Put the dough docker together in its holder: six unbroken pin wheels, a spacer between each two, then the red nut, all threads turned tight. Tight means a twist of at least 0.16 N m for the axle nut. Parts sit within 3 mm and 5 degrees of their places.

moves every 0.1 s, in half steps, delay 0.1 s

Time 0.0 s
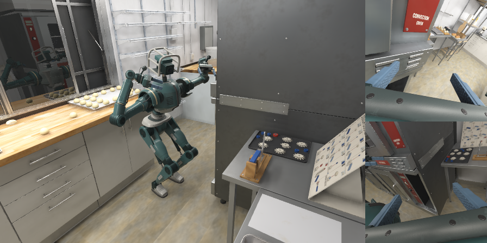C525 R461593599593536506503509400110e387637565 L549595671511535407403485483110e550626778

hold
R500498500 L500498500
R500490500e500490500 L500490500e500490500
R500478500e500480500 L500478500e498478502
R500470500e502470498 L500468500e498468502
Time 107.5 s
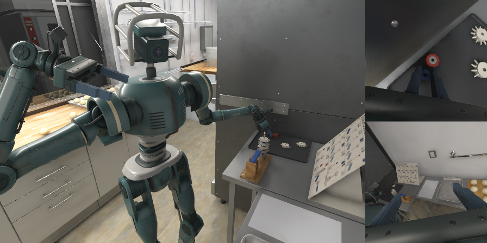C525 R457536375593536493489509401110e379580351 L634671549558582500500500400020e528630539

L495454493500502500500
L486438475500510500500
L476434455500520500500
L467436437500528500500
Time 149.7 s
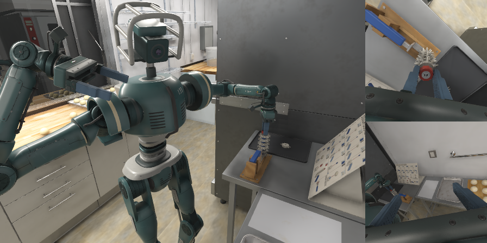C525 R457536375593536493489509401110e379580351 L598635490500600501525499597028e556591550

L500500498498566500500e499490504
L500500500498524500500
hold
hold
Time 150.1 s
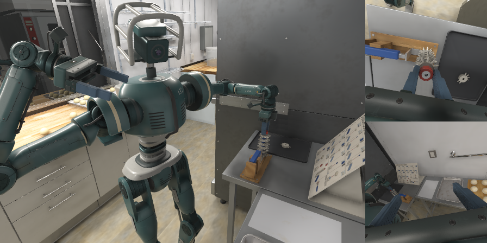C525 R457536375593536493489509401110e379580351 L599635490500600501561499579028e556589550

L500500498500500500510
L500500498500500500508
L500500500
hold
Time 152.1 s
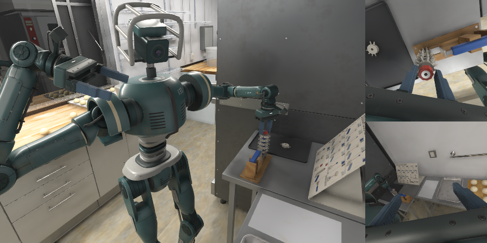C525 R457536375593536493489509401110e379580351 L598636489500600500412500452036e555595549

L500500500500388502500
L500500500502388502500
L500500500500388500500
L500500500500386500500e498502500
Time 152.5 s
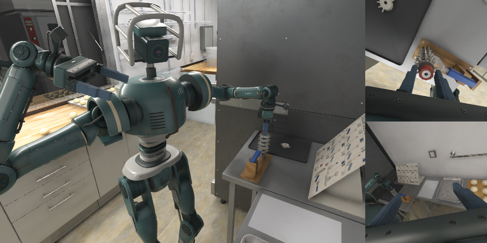C525 R457536375593536493489509401110e379580351 L599635489500600499487500401036e555598548

L500500500500386502500e501484504
L500500500500388502500
L500500500500388502500
L500500500500388502500
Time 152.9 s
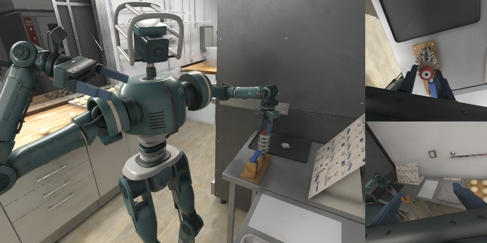C525 R457536375593536493489509401110e379580351 L598635489500600499556499417036e555597549

L500500500502386500500e502500498
L500500500502386502500e503484505
L500500500500396502500
L500500500500434500500
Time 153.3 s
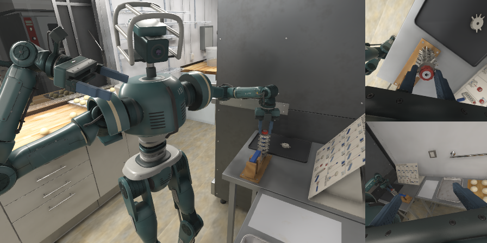C525 R457536375593536493489509401110e379580351 L598635489500600500600500495036e555597549

L500500500500476500500
L500500500500496500500
L500500500500500500463
hold
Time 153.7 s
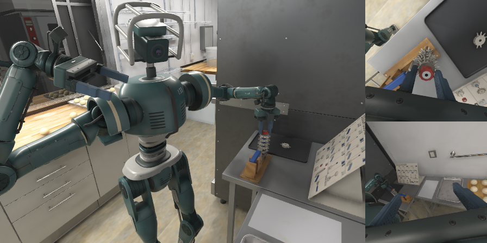C525 R457536375593536493489509401110e379580351 L598635489500600500600500506036e555597548

hold
hold
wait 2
L500500500500546500500e501490504
L500500500500592500500
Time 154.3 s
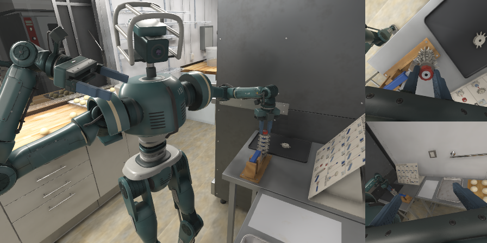C525 R457536375593536493489509401110e379580351 L598635489500600500600500506028e555597548

L500500500500612498500
L500500500498612498500
L500500500498612500500e499488504
L500500498500612498500
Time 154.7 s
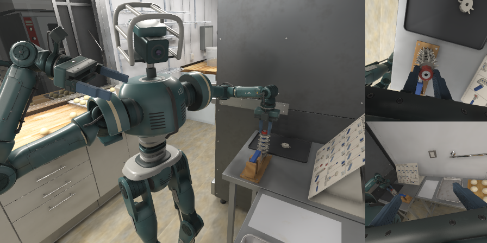C525 R457536375593536493489509401110e379580351 L598636490500600500570500429028e555594549

L500500498500614498500
L500500500498614498500
L500500500498612498500
L500500500498612498500e500490502
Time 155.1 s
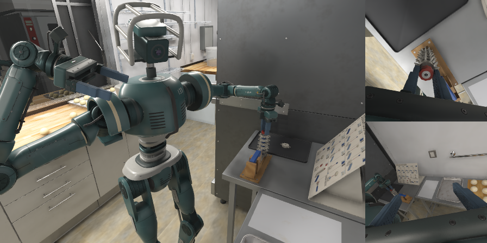C525 R457536375593536493489509401110e379580351 L598636489500600500504500400028e555593550

L500500498498614500500
L500500498498614500500
L500500500498612500500
L500500500498612500500
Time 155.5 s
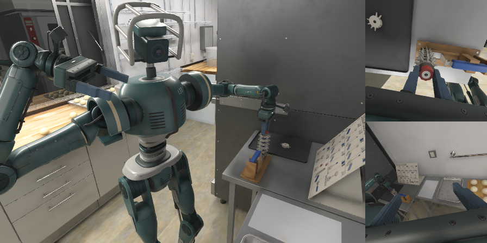C525 R457536375593536493489509401110e379580351 L599636489500600500429500430028e556591550

L500500500498612500500e499488504
L500500500500614500500
L500500500500614500500e500508498
L500500500500612500500
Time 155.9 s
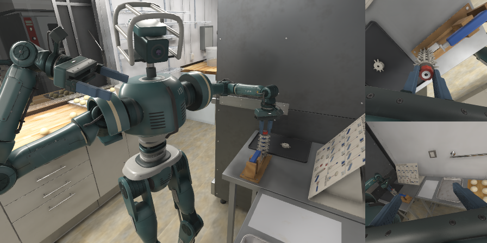C525 R457536375593536493489509401110e379580351 L599636489500600500401500516028e556591550

L500500500500612498500
L500500500500614498500
L500500500500614500500
L500500500500614500500
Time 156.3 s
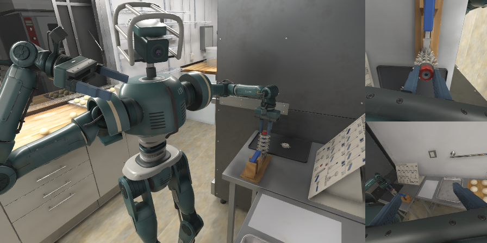C525 R457536375593536493489509401110e379580351 L598636489500600501446499584028e556591550

L500500500498612498500
L500500500498612498500
L500500500498614498500
L500500500500606500500
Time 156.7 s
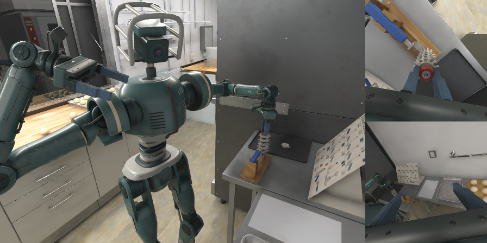C525 R457536375593536493489509401110e379580351 L598636490500600501526499597028e556591550

L500500500500566500500
L500500500498524500500
hold
hold
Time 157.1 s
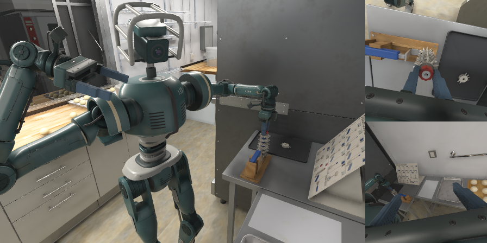C525 R457536375593536493489509401110e379580351 L598636490500600501562499579028e556591550

L500500498500500500510
L500500498500500500509
hold
hold
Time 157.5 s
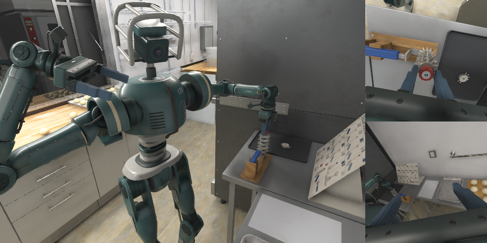C525 R457536375593536493489509401110e379580351 L598636489501600501562499579037e556590550

L500500500500492500500
L500500500500456502500
L500500500500418502500
L500500502500400500500
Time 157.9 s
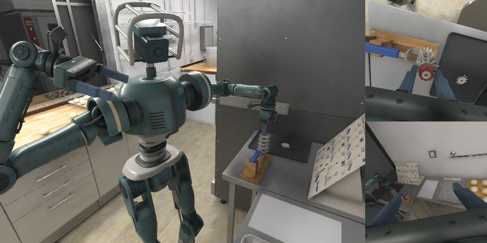C525 R457536375593536493489509401110e379580351 L598636489500600501551499586037e556591550

L500500502500396500500
L500500500500394502500
L500500500500394502500
L500500500500394500500
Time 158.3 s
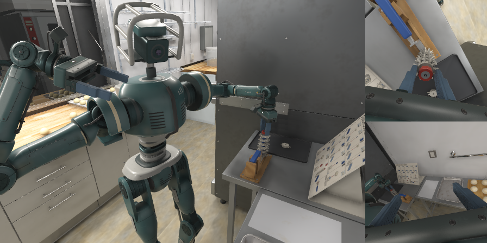C525 R457536375593536493489509401110e379580351 L598636489500600500477499597037e556593550

L500500500500394500500
L500500500500394500500
L500500500500396502500
L500500500500396502500e500504498
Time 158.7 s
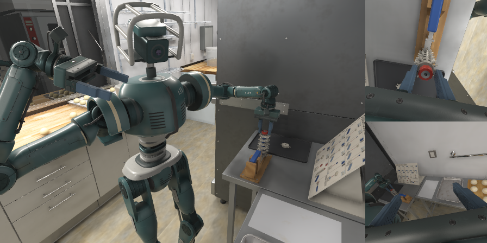C525 R457536375593536493489509401110e379580351 L598636489500600500415500553037e555595549

L500500500500394502500
L500500500500394500500
L500500500500394500500
L500500500500394500500e500502498
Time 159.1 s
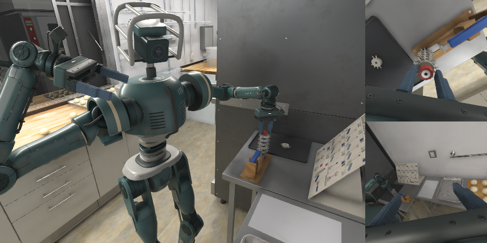C525 R457536375593536493489509401110e379580351 L598636489500600500405500468037e555598548

L500500500500396502500e501486504
L500500500500396502500
L500500500500394500500
L500500500500394500500
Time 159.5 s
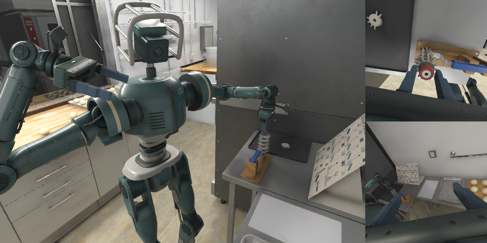C525 R457536375593536493489509401110e379580351 L598636489500600499455499411037e555597549

L500500500500394502500e500504498
L500500500500394502500e504484503
L500500500500394502500
L500500498500396500500
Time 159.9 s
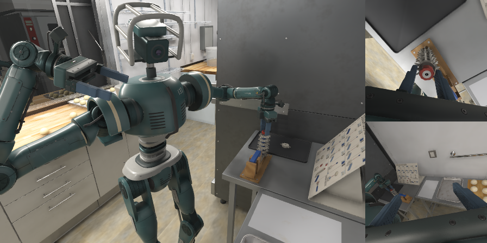C525 R457536375593536493489509401110e379580351 L598636490500600500531499405037e555596549

L500500500500396502500
L500500500500394502500e500504498
L500500500500394502500e502490502
L500500500502396502500e503484505
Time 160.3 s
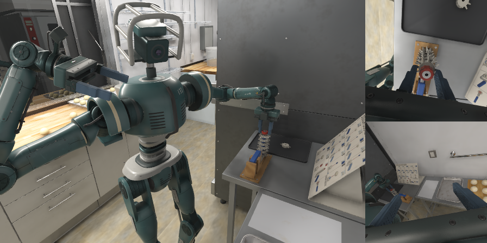C525 R457536375593536493489509401110e379580351 L598636489500600499584499446037e555598548

L502500500502402500500
L500500500500438500500
L500500500500476500500
hold
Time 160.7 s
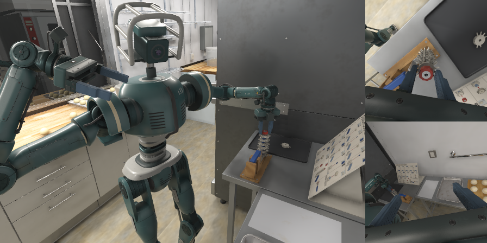C525 R457536375593536493489509401110e379580351 L599636489501600500600499508037e555597549

L500500500500500500463
hold
hold
hold
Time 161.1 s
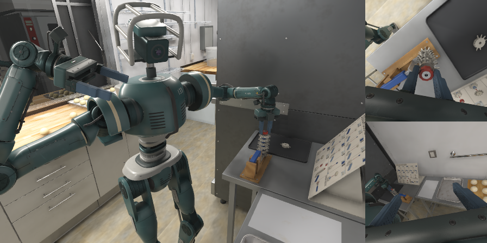C525 R457536375593536493489509401110e379580351 L599636489501600500599499510028e555597549

hold
hold
L500500500500544500500
L500500500500588500500
L500500500500602500500e501486504
